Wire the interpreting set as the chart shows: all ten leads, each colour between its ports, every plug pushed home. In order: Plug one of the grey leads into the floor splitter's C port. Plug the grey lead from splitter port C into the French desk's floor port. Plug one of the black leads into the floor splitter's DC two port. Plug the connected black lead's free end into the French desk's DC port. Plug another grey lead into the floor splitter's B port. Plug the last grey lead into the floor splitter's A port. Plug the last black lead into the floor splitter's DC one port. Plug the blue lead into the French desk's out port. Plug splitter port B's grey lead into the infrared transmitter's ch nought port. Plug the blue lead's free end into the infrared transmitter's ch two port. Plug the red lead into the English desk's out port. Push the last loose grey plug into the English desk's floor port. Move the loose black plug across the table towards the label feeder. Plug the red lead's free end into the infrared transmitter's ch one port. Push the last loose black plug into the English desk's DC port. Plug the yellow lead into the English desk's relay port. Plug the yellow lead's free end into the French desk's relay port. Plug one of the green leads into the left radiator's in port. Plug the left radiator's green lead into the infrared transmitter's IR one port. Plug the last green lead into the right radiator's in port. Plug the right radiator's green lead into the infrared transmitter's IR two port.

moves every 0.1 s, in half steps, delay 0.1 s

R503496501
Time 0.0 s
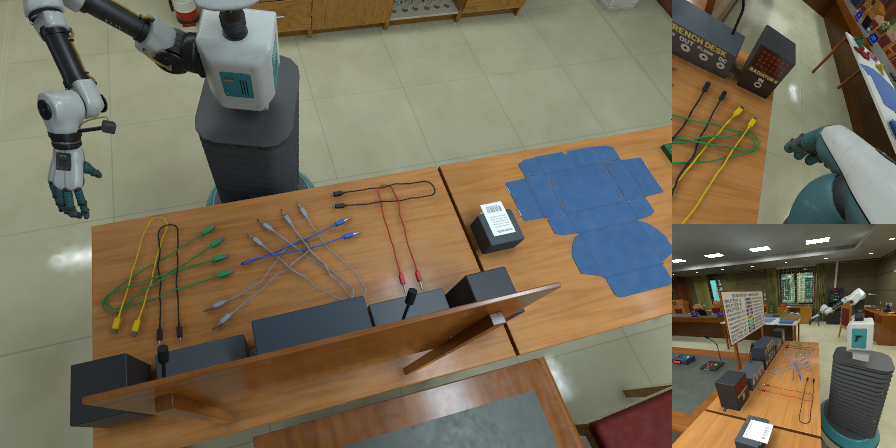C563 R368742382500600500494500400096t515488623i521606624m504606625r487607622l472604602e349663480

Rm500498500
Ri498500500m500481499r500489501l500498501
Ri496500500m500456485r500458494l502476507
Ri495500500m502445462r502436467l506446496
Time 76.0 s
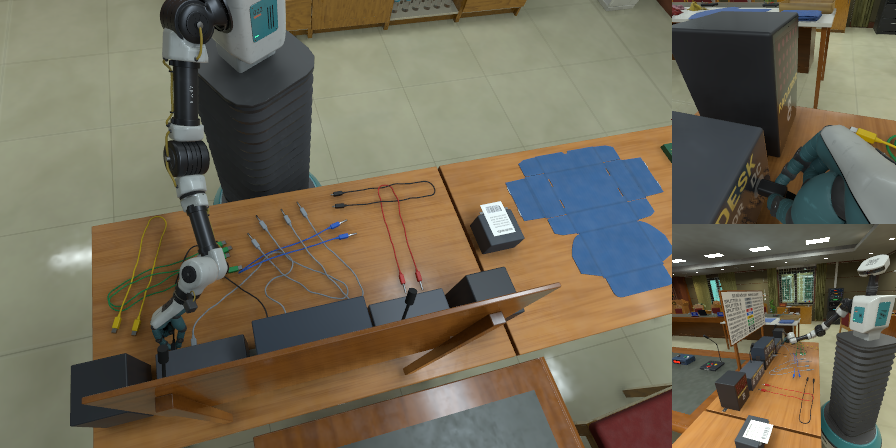C563 R418795301514579441403500477001t517537623i516559625m507545563r490543556l478541551e422740413

hold
Rt502514495i503484494
Rt499500500i500499500
Rt500498500i500502500
Rt500496500i499504500
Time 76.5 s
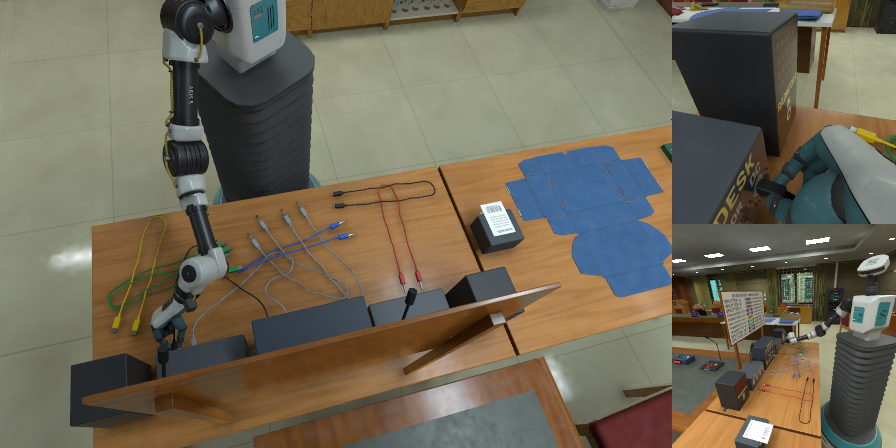C563 R418795301514579441403500477003t517535624i516561626m507545563r490543556l478541551e422740414

R498496505t499492500i499506499m500500502r500499502l500500501
Rt498492500i499507499m500498507r500496504l500500503
Rt498494501i499504500m500499504r500499505l501499503
Rm499499507r500499503l501498505
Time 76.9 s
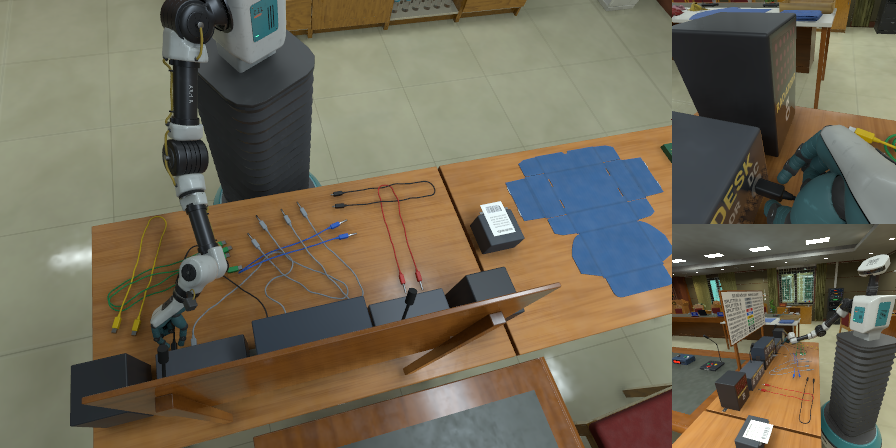C563 R418795302514579441403500477014t516527624i515568625m507544568r490540559l478541554e422740414

Ri500499501m499500505r500501504l501499503
Rm499500505l500500503
Rm500500502r500501503l500500502
Rm500500502r500500502
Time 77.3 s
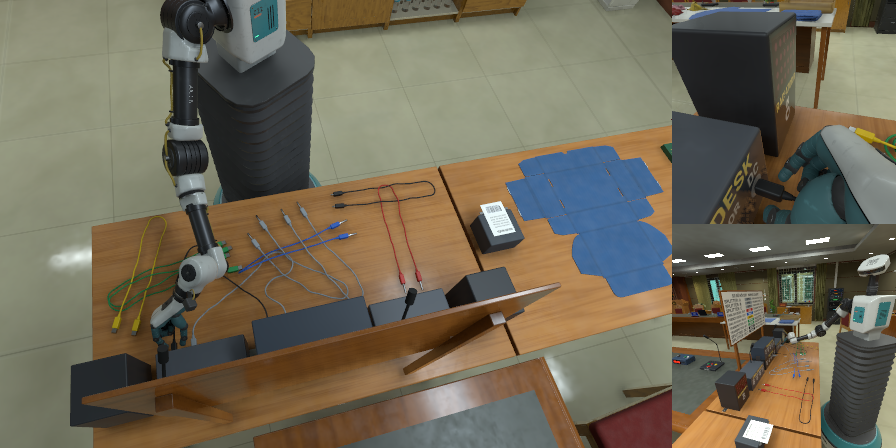C563 R418795302514579441403500477015t515526625i515568626m506544573r490541563l478540557e422740414

hold
R500492504r500499501l501500501
R498478513r500499501
R493460524
R488448545r500499501l500499501
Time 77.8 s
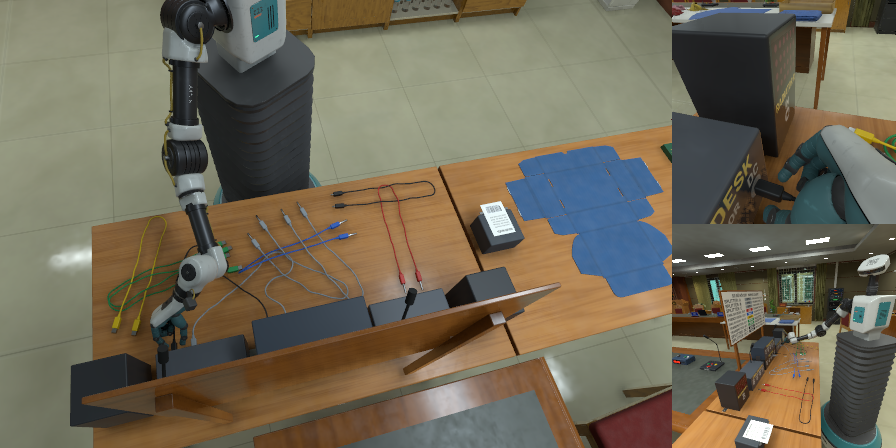C563 R418793303514579441403500477015t515526625i515568626m506543574r490541565l479540559e418741416

R484446566r500500501
R477446588504498500500
R475448600510494501500
R481458590519488506500
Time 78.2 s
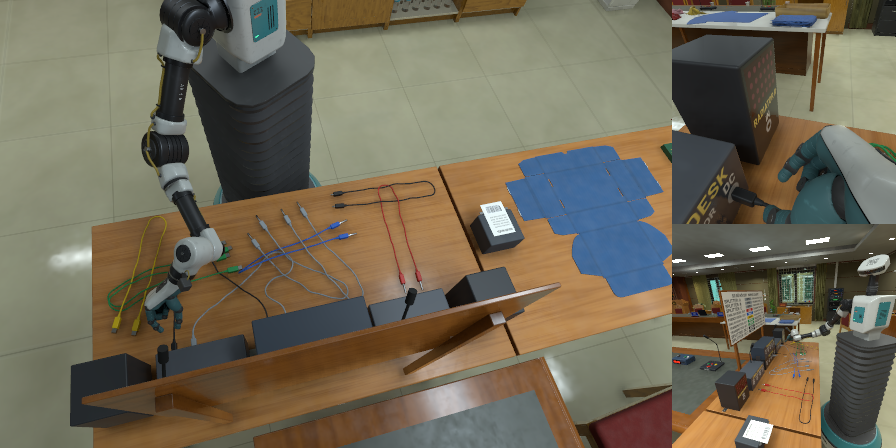C563 R414783318514581443403500476015t515526625i515568626m506543574r490540566l478539560e397741425

R487470568530482509500
R494482542538480511500
R496488525541478512500
R498494517538478511500
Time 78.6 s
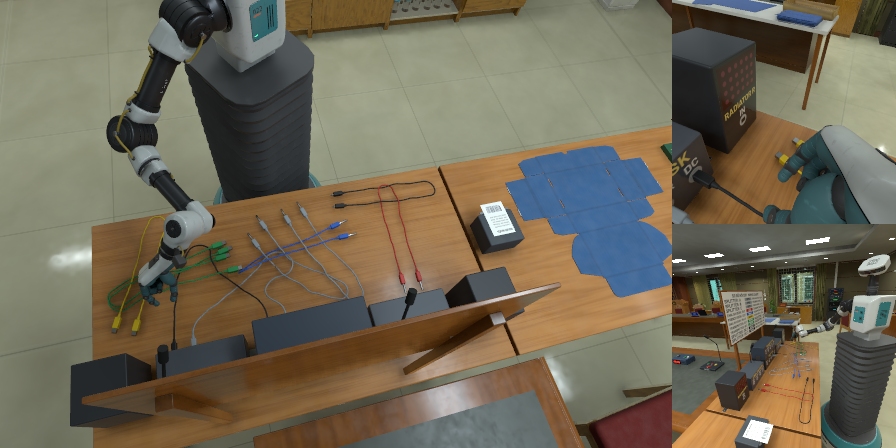C563 R412779328515590459406500466015t515526625i515568626m506543574r490540566l478539560e385733425

R499494514537478509500
R497494515537478509500
R498494517536476508500
R498494517535476506500
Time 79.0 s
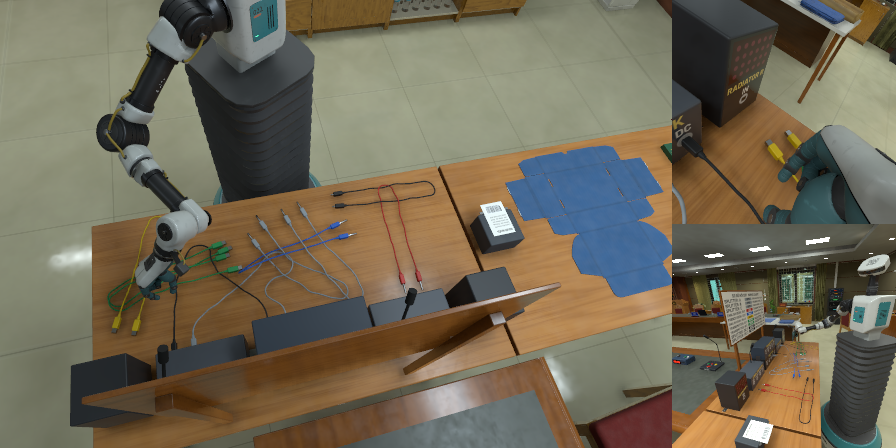C563 R411779332513598484412504453015t515526625i515568626m506543574r490540566l478539560e384728420

R498496517536474503500
R497494515536474503500
R497496515536472503500
R498496517535472501500
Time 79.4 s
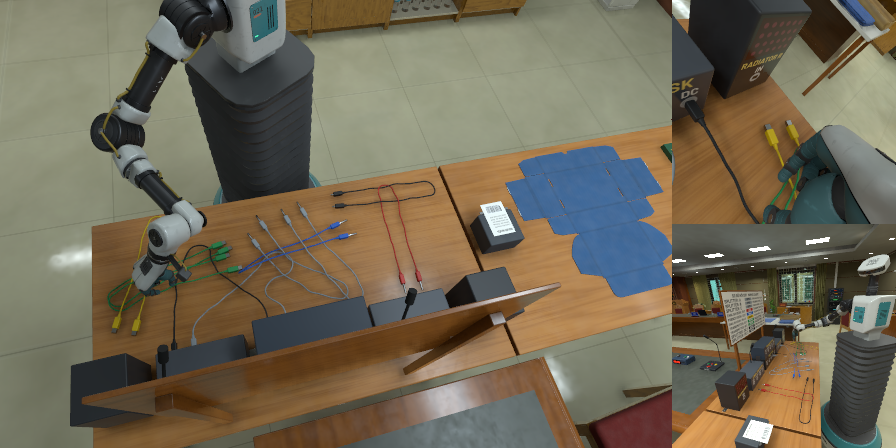C563 R410779336511599509421514441015t515526625i515568626m506543574r490540566l478539560e384725417

R498498517533472498500
R498498517532472496500
R498498517532472496500
R499498519531470494500
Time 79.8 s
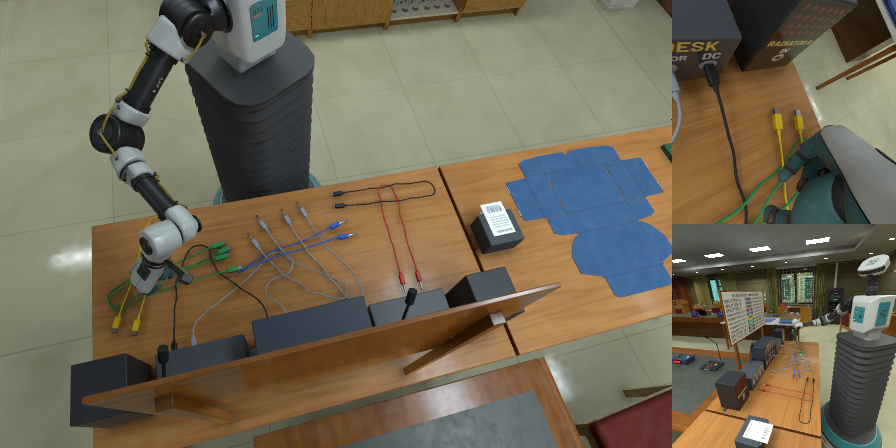C563 R409779339508594533433529432015t515526625i515568626m506543574r490540566l478539560e385723414

R499498519530470493500
R497498520529468491500
R497498520528470489500
R497498520527468487500
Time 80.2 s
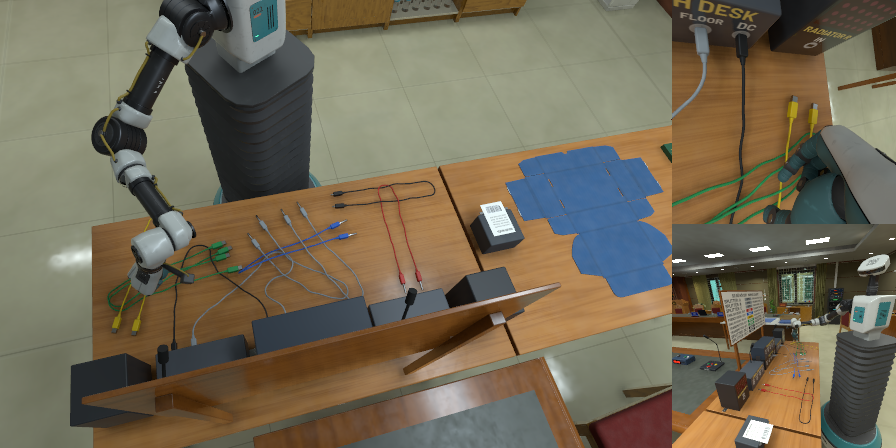C563 R409779343504585552449546427015t515526625i515568626m506543574r490540566l478539560e387722412

R498498522526468486500
R498498522525468484500
R498498522524468482500
R498498522523468480500
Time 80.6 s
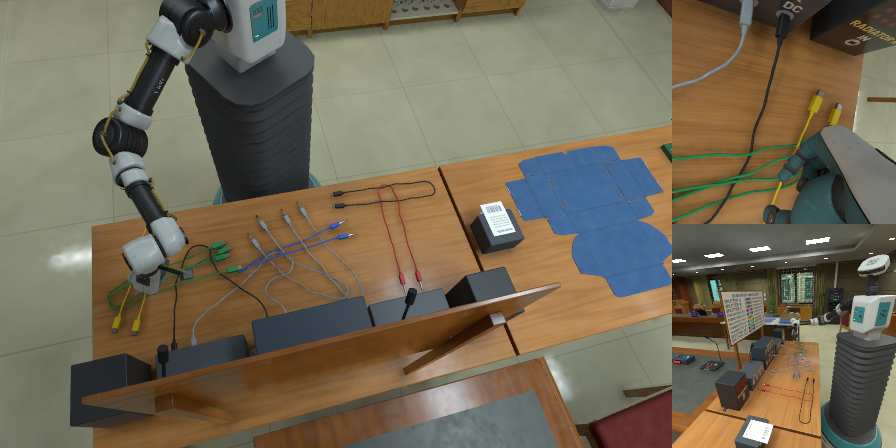C563 R408779348499575566470563428015t515526625i515568626m506543574r490540566l478539560e388721410

R498498522522468481500
R498498522521468480500
R499498523520468478500
R499498523518468474500
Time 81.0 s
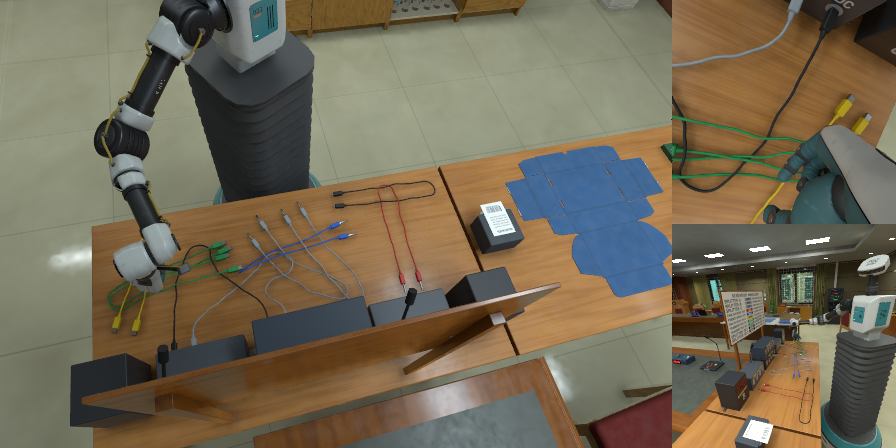C563 R407779352493565576494575435015t515526625i515568626m506543574r490540566l478539560e390721409

R499496523515468473500
R497496524512470473500
R497498524512470473500
R497498524511470471500
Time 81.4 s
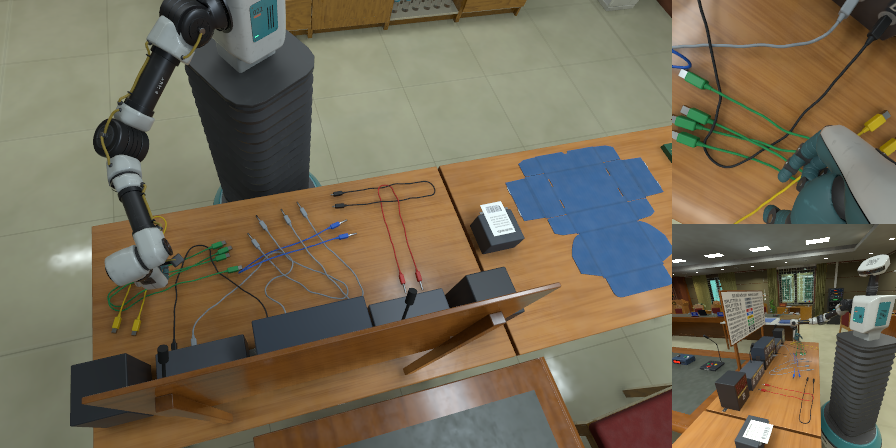C563 R406779356487558580523580445015t515526625i515568626m506543574r490540566l478539560e389719408

R499496523509470470500
R497494524509470470500
R497494524506470469500
R498496526505472468500
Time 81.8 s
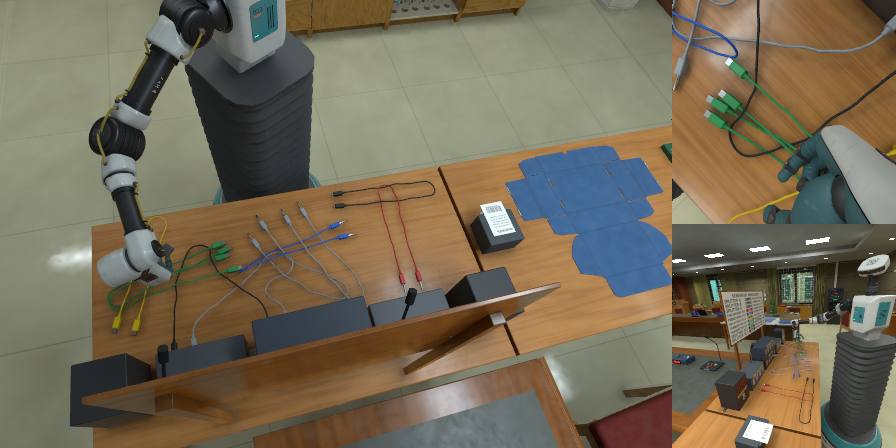C563 R405779360483556581545577456015t515526625i515568626m506543574r490540566l478539560e387718408

R497496524502474467500
R496494525501474465500
R496494525500474466500
R497494524499474464500
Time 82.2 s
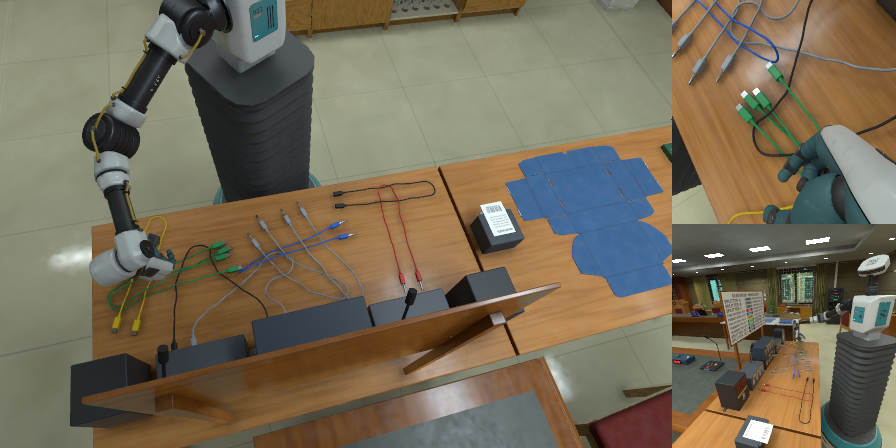C563 R404779364481560578571563469015t515526625i515568626m506543574r490540566l478539560e383714409

R498494526497474465500
R497494524494476464500
R496494525492476465500
R496494525492478464500
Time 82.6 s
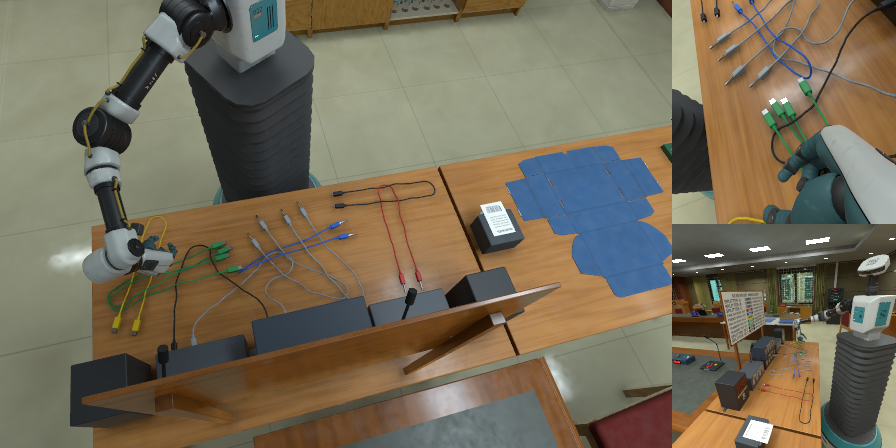C563 R404779368483565574586547479015t515526625i515568626m506543574r490540566l478539560e379710410

R496494525492478464500
R496492525491478462500
R496494525489480463500
R495494523490480465500
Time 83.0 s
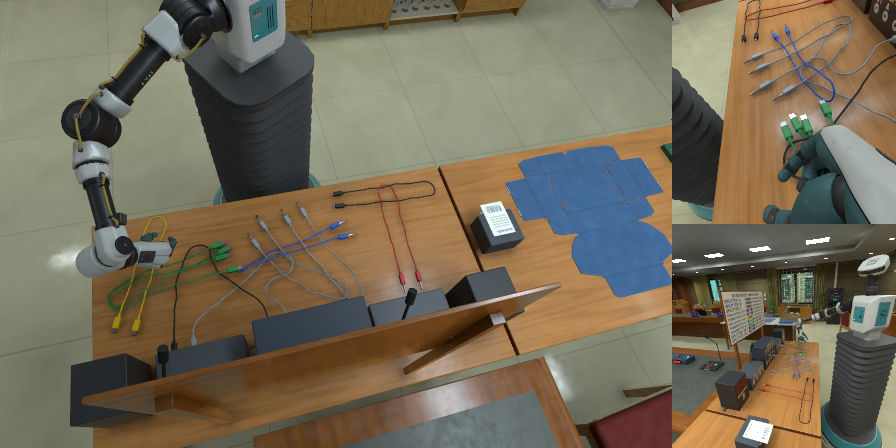C563 R403779372489573568597524491015t515526625i515568626m506543574r490540566l478539560e375706411

R496494523491482466500
R499494519492486473500
R499494514494490481500
R499496510497494490500
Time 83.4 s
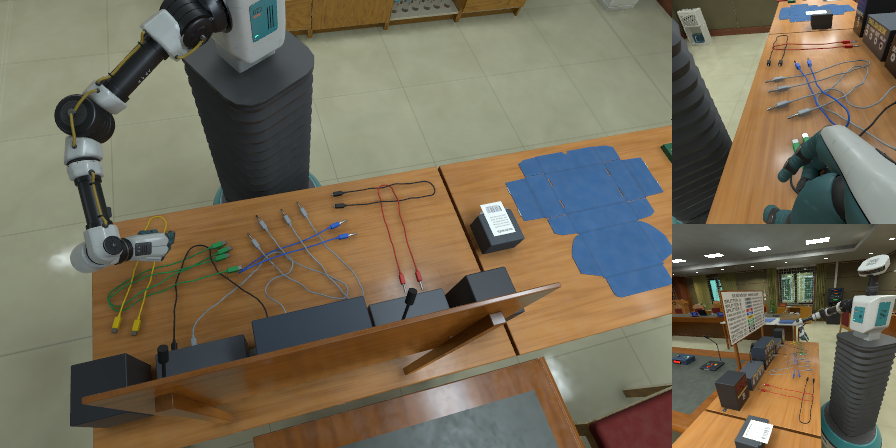C563 R402779375497578562600503501015t515526625i515568626m506543574r490540566l478539560e374704412

hold
hold
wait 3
R503496505
hold
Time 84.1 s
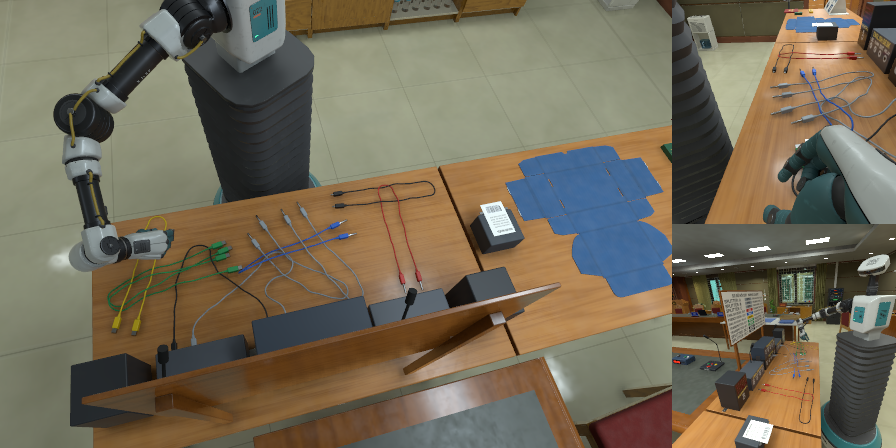C563 R402779375498579562600500503015t515526625i515568626m506543574r490540566l478539560e374704412

hold
hold
B500500502
B500500511
B499501525
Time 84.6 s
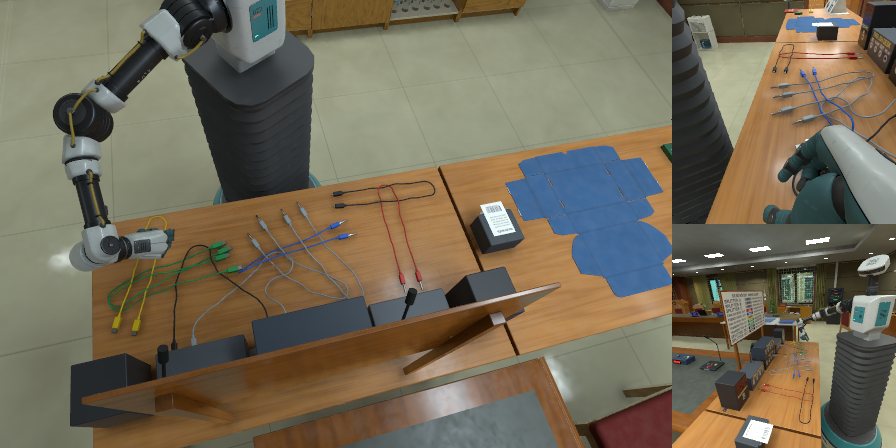C563 R404779375498579562600500504015t515526625i515568626m506543574r490540566l478539560e375704411

B499501541
B498501554
B498501564
B497502572
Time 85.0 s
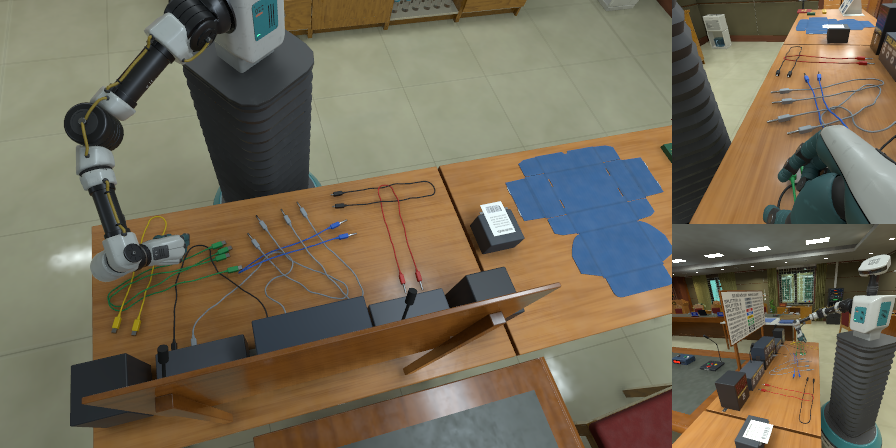C563 R418779370490579561599500515015t515526625i515568626m506543574r490540566l478539560e388703400

B498502577
B498501578
B498501575
B497501569
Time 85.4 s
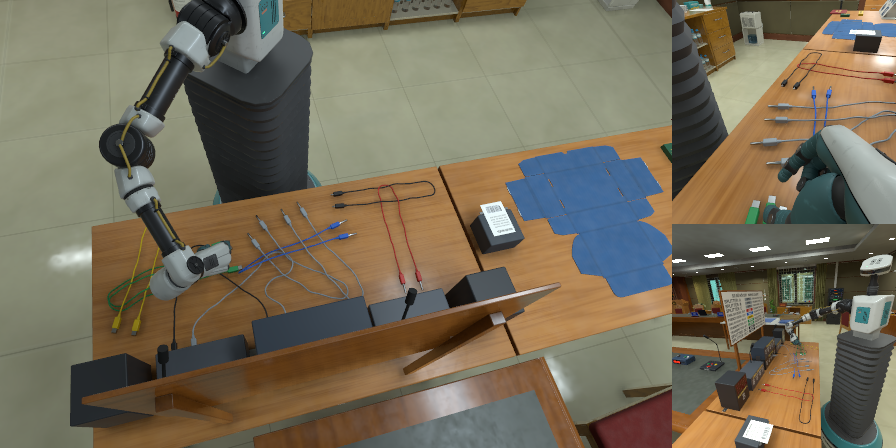C563 R447779365477579557593500536015t515526625i515568626m506543574r490540566l478539560e411704388

B498502562
B498501549
R500494504 B499501535
B499500519
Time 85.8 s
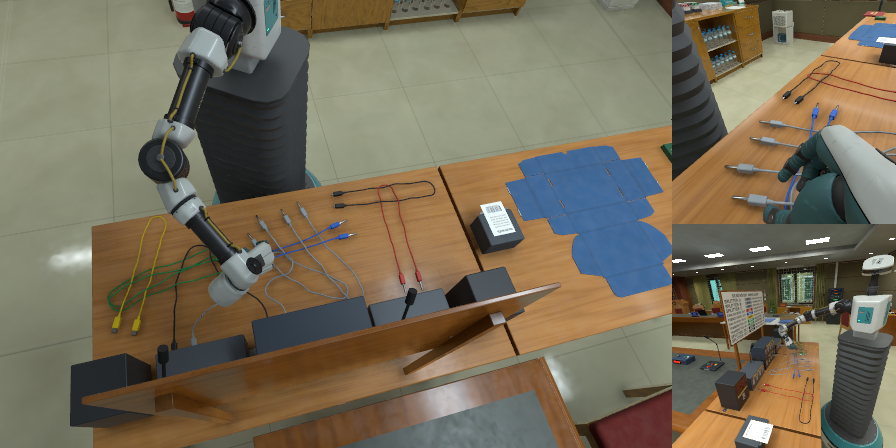C563 R471779366468579553586501552015t515526625i515568626m506543574r490540566l478539560e428704383

hold
hold
hold
hold
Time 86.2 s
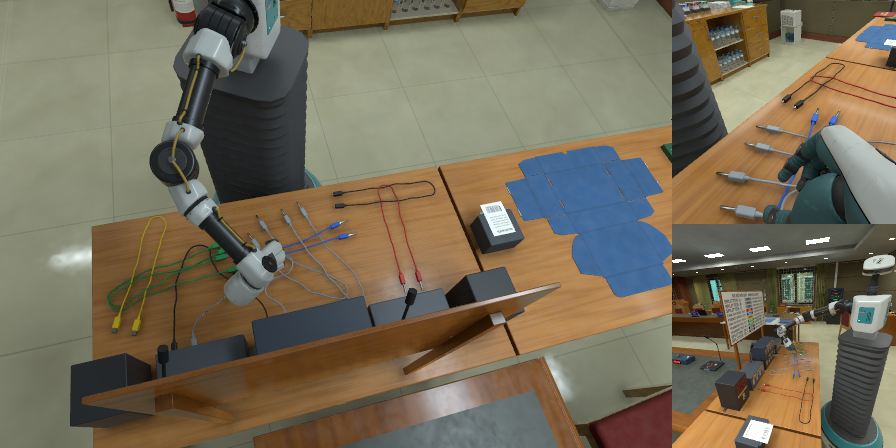C563 R472779366467579552585500553015t515526625i515568626m506543574r490540566l478539560e429704383

hold
R496512514500498500500
R491530525500494500500
R484552541500490500500
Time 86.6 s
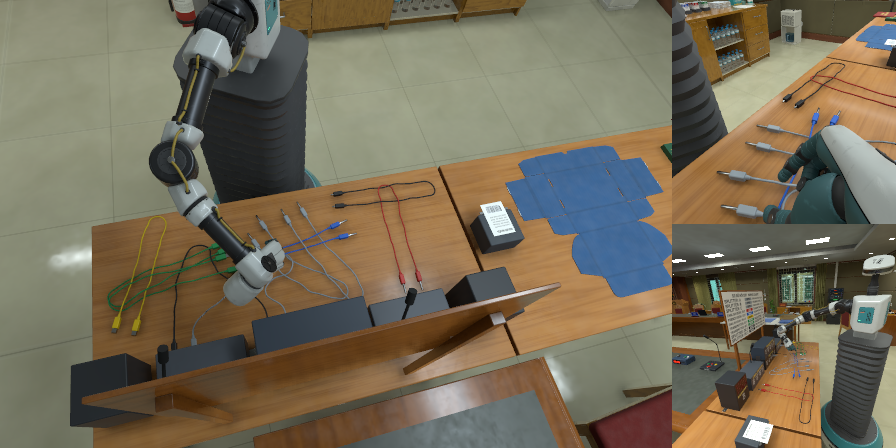C563 R471783368466579552584500554015t515526625i515568626m506543574r490540566l478539560e429705384

R480566547500488500500
R478574551500488500500
R481574549500488500500
R487564534
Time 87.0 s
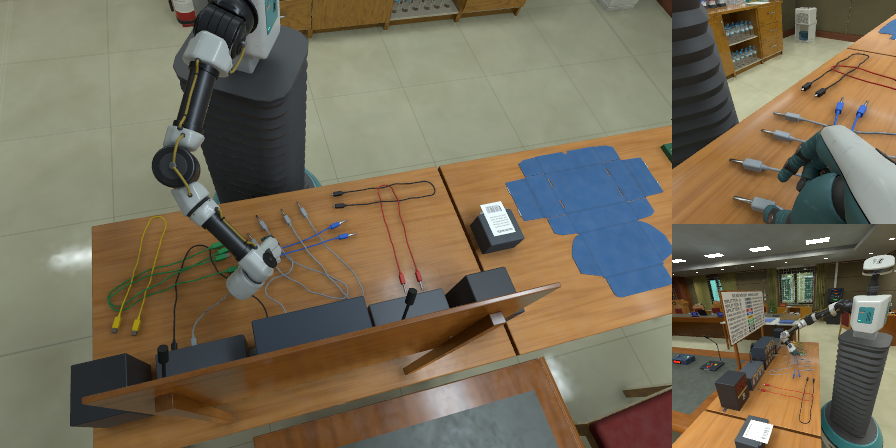C563 R467795376463578550580500560015t515526625i515568626m506543574r490540566l478539560e427715389

R493554520499494498500
R498542508
R501532506
R500516504498500501500
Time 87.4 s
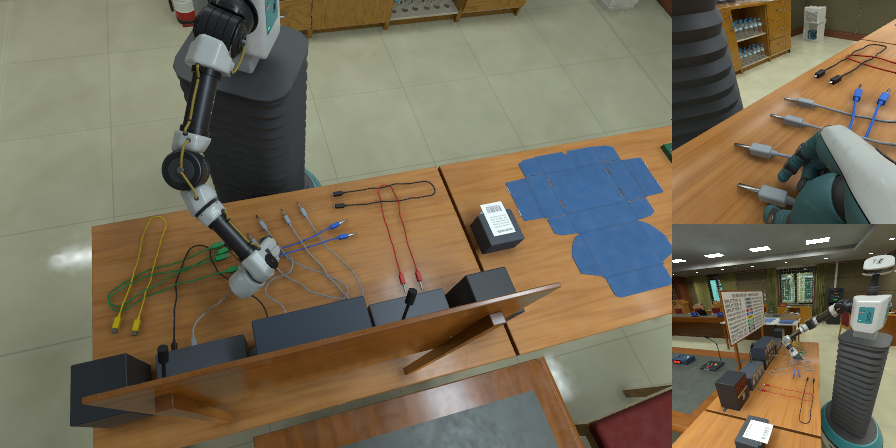C563 R466804378462579549578499562015t515526625i515568626m506543574r490540566l478539560e431724393

hold
R499498503
hold
Rt499500500
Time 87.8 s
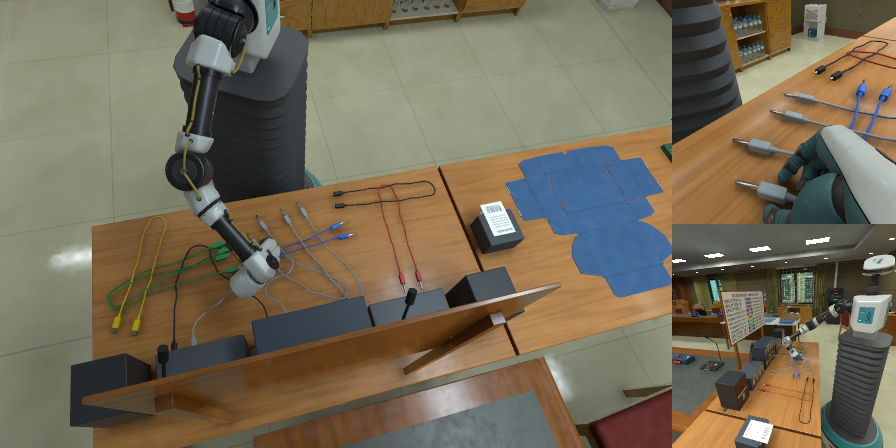C563 R466805379462579548578500562014t516526625i515568626m506543574r490540566l478539560e431725393

Ri500500499
hold
Ri500499499
hold
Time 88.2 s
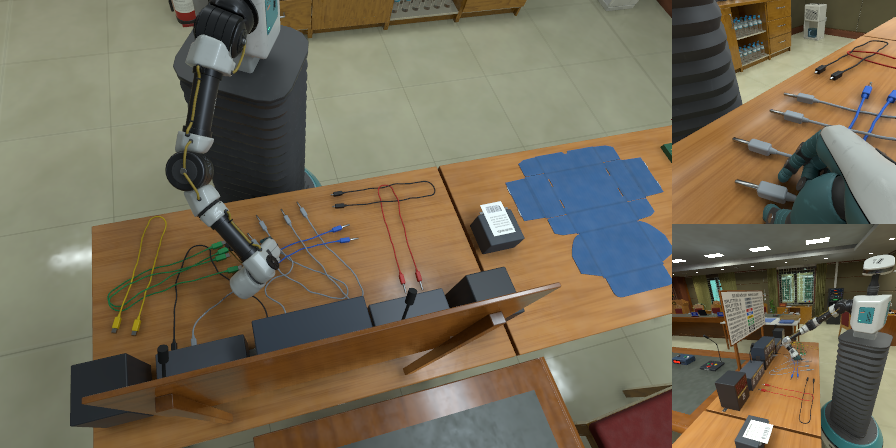C563 R466805378462579548578500562014t516526625i515567625m506544574r490540566l478539560e431725393

Rt498503500i500500501
Rt499505500i500498501
Rt499505500i500497501
Rt499506500i500494500
Rt499505500i500493500
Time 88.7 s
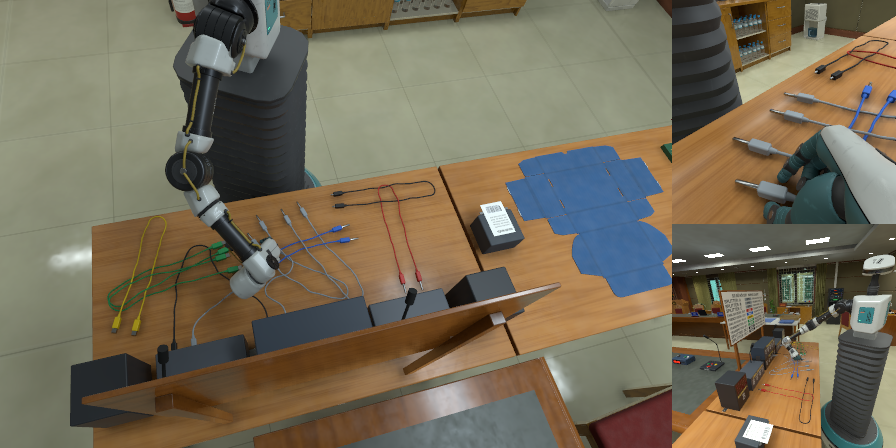C563 R466805378462579548578500562009t516530625i515566626m506544574r490540566l478539560e431725393

Rt499505500i500492500
Rt499506499i501493499
Rt499504499i501492499
Rt499505498i501493498r500500499
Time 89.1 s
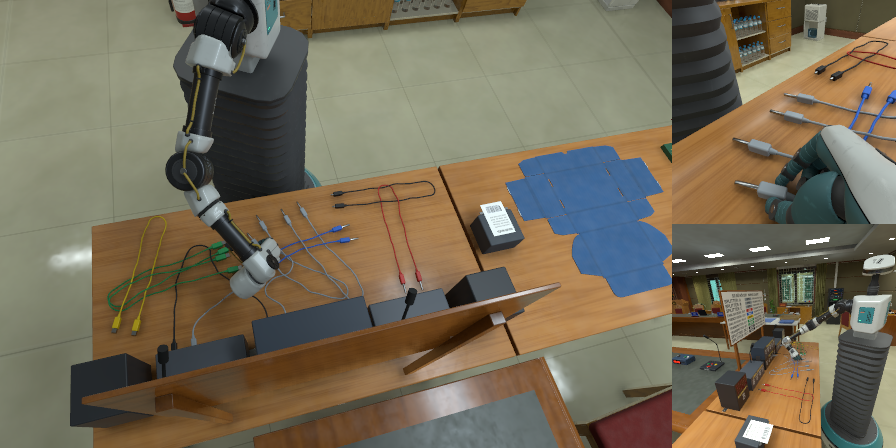C563 R466805378462579548578500562003t516534625i516560626m506544574r490540566l478539560e431725393

Rt500510497i502489496m500500497r500500497l501501498
Rt500515495i502485494
Rm500500497r500500497l501500497
Rm500500497r500500497l500500497
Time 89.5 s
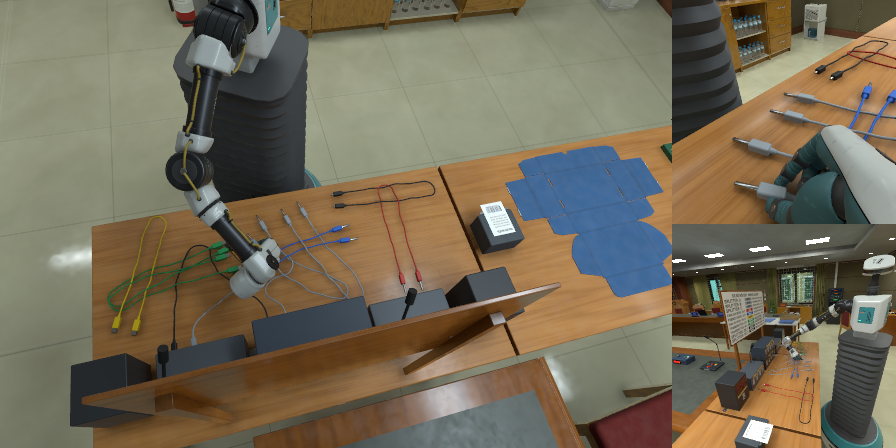C563 R466805378462579548578500562002t516534625i516558626m506544572r490540564l479540558e431725393

Ri502487495m500500497r500500497
hold
Rm500500497r500500497l501501498
R499490503t501518494i503483494m500500497l501501498
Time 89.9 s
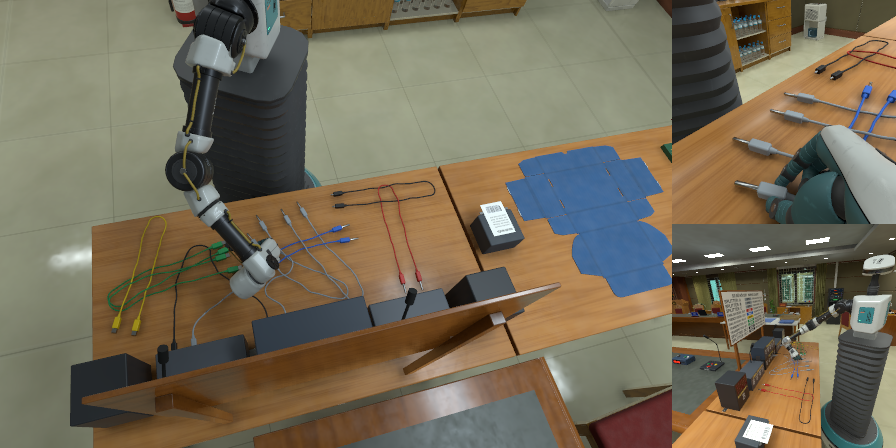C563 R466805378462579548578500562002t516534625i516558626m506544568r490540560l479540554e431725393

R501472502t501523491i504478491m500500497r500501497l500501498
R501448502499500503500t502523491m500500497l500500498
R503428501498502505500t501516494i502484494m500500497r500501498l500500498
R504426500498506513500t501510497i501489496l500501498
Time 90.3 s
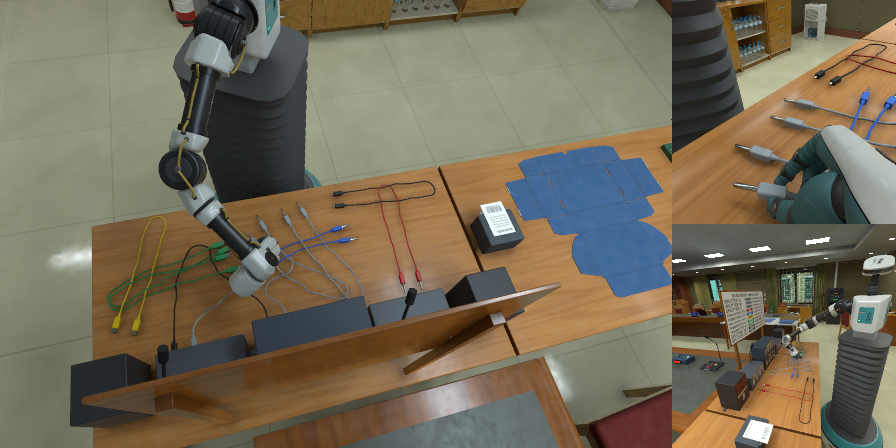C563 R466798378461579548578501562001t516535624i516558626m506544564r490541557l479541552e427717390

R510442497495512523500t501512496i501487495m500501498r499501499
R515466494492516532500t502514496
R518484490491520537500t502511496i502489496r499501499
R518494490492520539500t502511497r500501499
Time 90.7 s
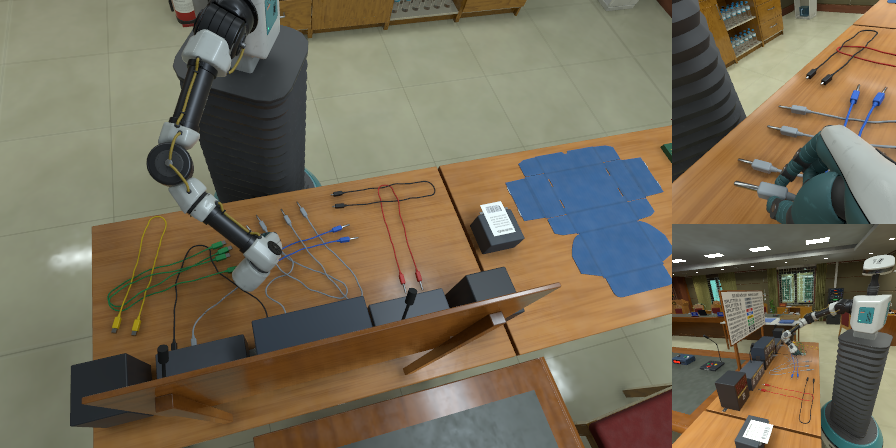C563 R468790377451573548582519554002t516535624i516558626m506545563r490542556l478542551e426710386

R516498491492520539500
R516498491491518537500t501511497
R515498490488520536500
R513498491488520536500
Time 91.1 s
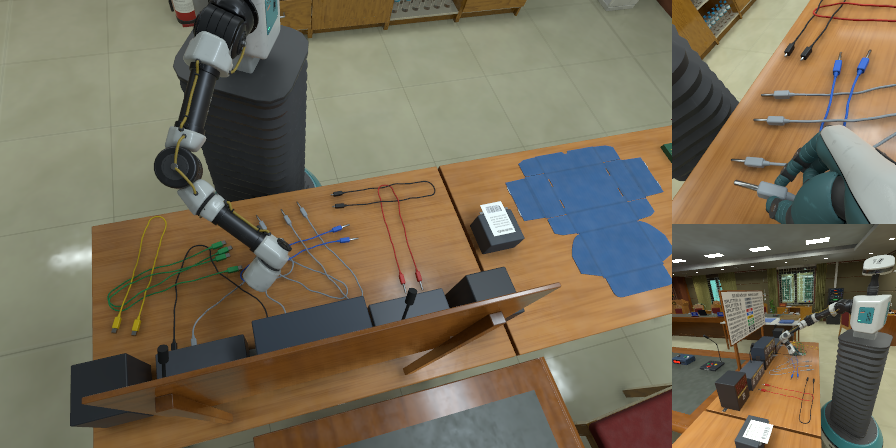C563 R470790375441562551581542542002t516534624i516558626m506545563r490543556l478542551e429715388

R513498491486522537500
R513498491485522535500
R516498491484522534500
R513498491482522533500
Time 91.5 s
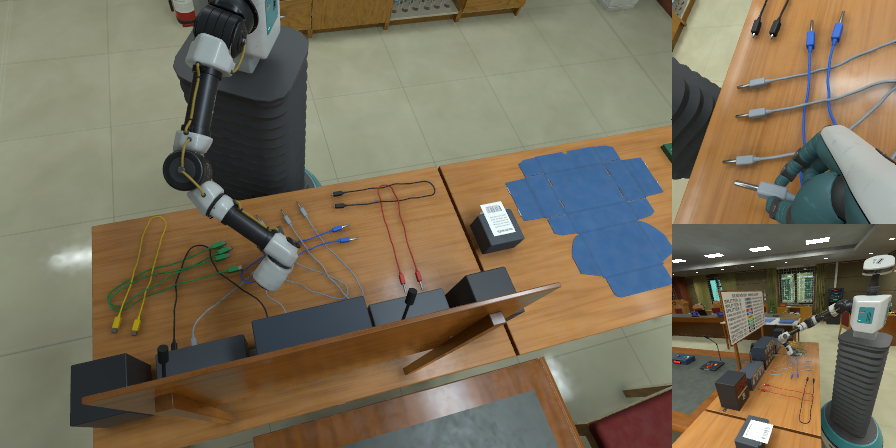C563 R473790372435552556572565523002t516534624i516558626m506545563r490543556l478542551e433720390

R513498491482522533500
R511496492481524531500
R513496491480526529500
R511496492479526528500
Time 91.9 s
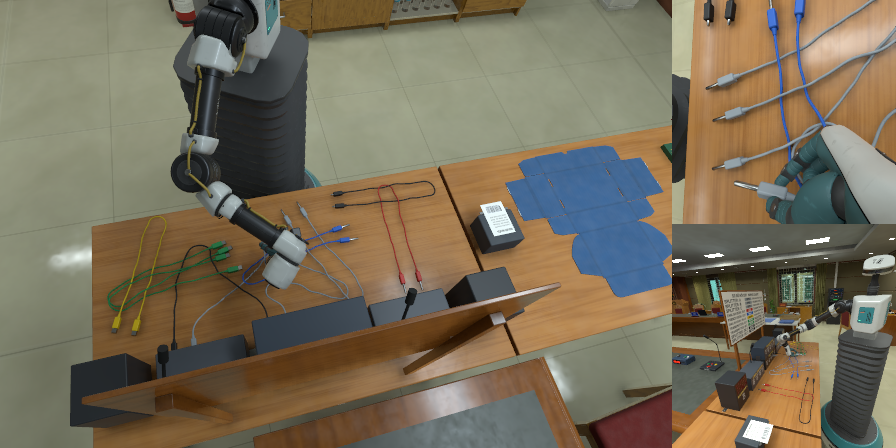C563 R475790371434546560561579506002t516534624i516558626m506545563r490543556l478542551e436723391

R512496489479524528500
R511496492478524526500
R511496492476526527500
R510494490474528523500
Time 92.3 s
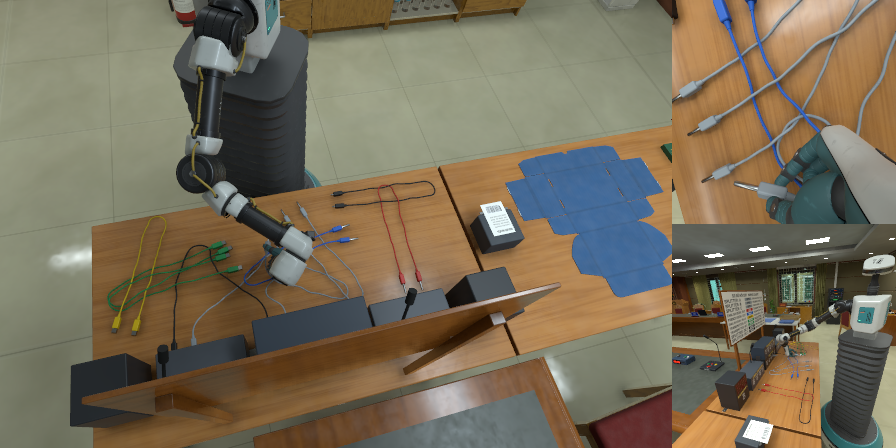C563 R477790368438544564543588482002t516534624i516558626m506545563r490543556l478542551e438726392

R510496490474528523500
R509496491473528522500
R510496492475528521500
R511494492472528520500
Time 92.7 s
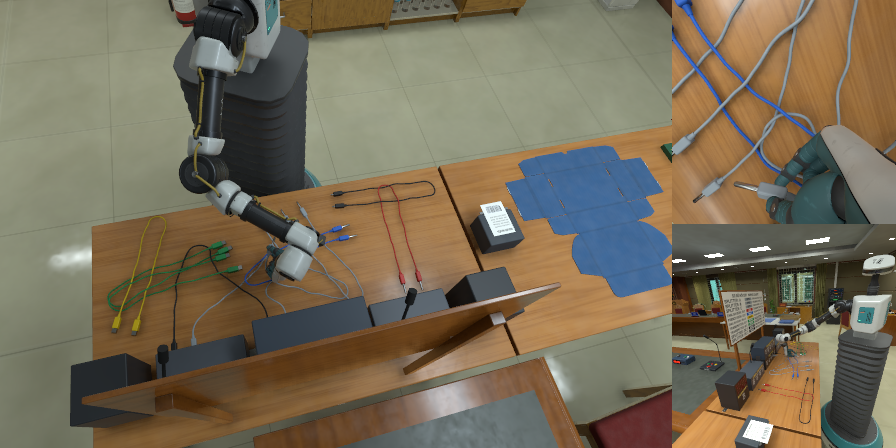C563 R479790366443547567528588462002t516534624i516558626m506545563r490543556l478542551e439727393

R511494492473528517500
R511492492470528516500
R507492492471530514500
R508494493471530514500t502512497
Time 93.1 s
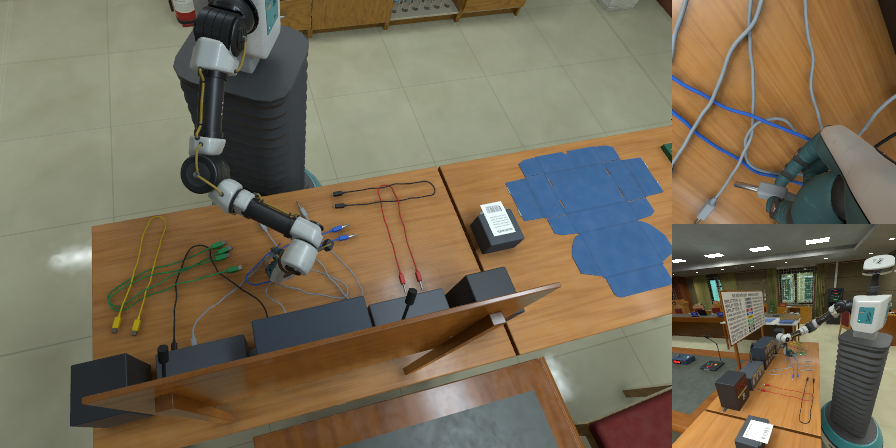C563 R482789364452555568507580441002t516534624i516558626m506545563r490543556l478542551e440728394

R508494493470530512500
R510494492470530512500
R510492492469530510500
R510494492470530507500
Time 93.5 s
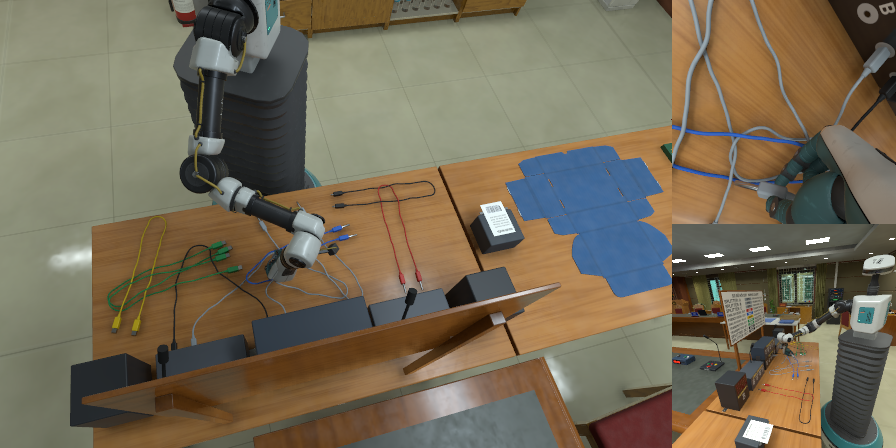C563 R484789362461565565489567427002t516535625i516559626m506545563r490543556l478542551e439729395

R508492493470530507500
R508492493469530506500
R509492495469530506500
R509494495468530504500
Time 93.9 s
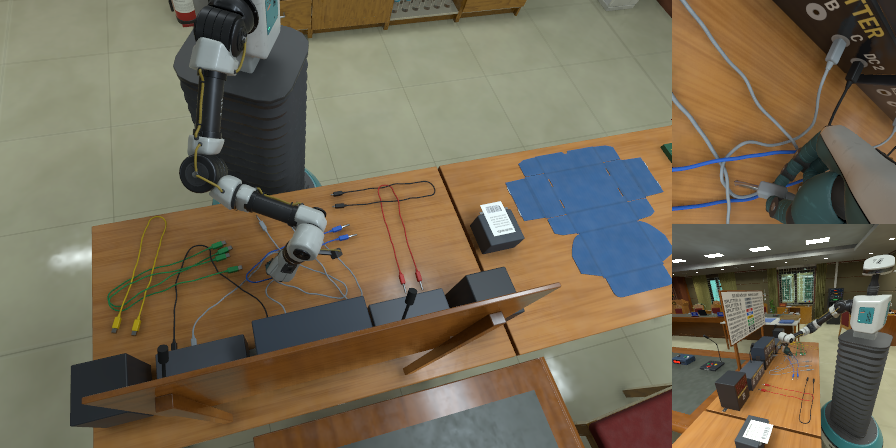C563 R486789360469575559474553419002t516535625i516559626m506545563r490543556l478542551e438730396

R509494495468530504500
R509494495467528502500
R509494495466528500500
R507494496467528498500
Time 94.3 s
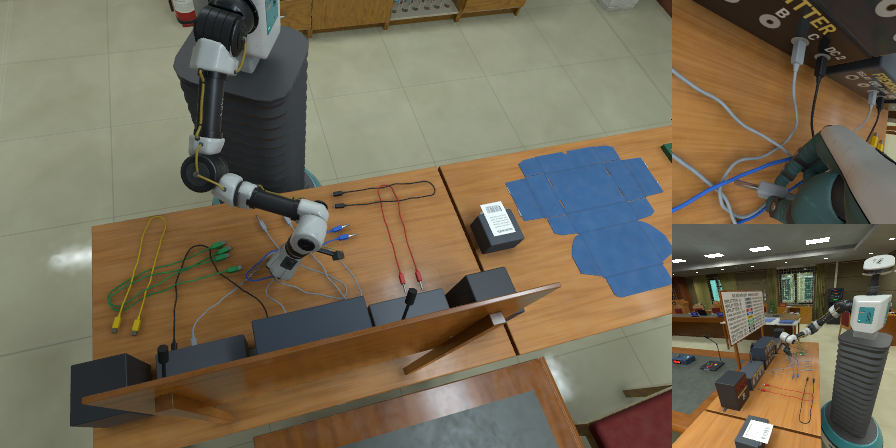C563 R488789359479586547457535416002t516535625i516559626m506545563r490543556l478542551e438733399

R507494496467530498500
R510494497469530497500
R510494497468530495500
R510494497467528493500
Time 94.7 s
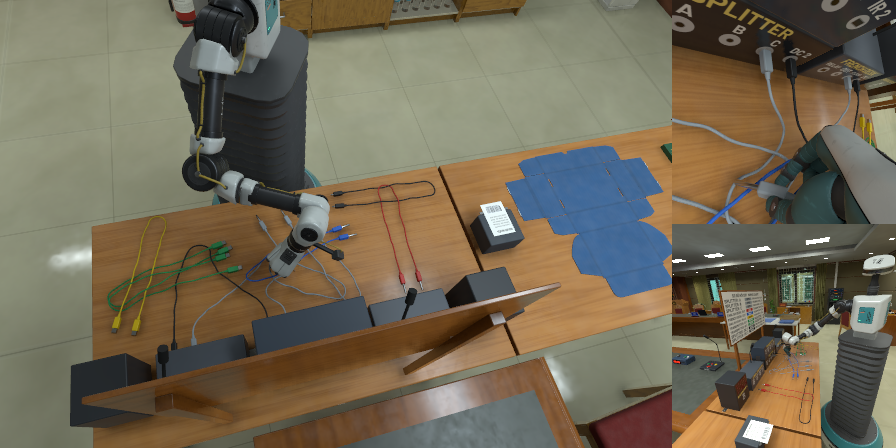C563 R490789357488594531442519421002t516535625i516559626m506545563r490543556l478542551e438736402

R508494498467528493500
R508496498467528493500
R508496498467528490500
R510496497467526490500
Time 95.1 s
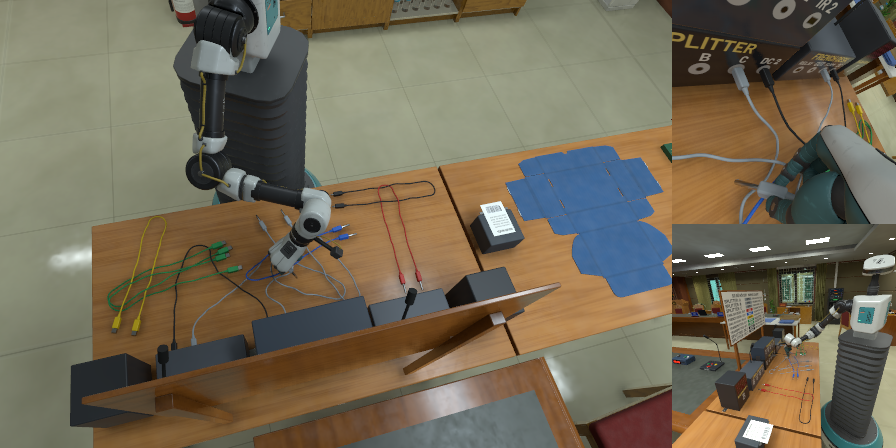C563 R491788355497599511429506430002t516535625i516559626m506545563r490543556l478542551e439740406

R508496498467526490500
R510496497466526489500
R508498498466526487500
R511498499467526486500
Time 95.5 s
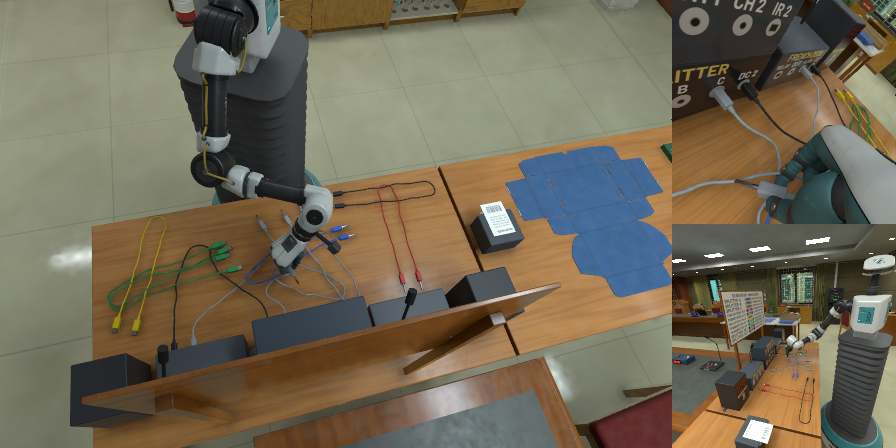C563 R493788353505599489418498443002t516535625i516559626m506545563r490543556l478542551e440744411

R509498500467526486500
R510498497467524486500
R510498497466524484500
R510498497466524484500
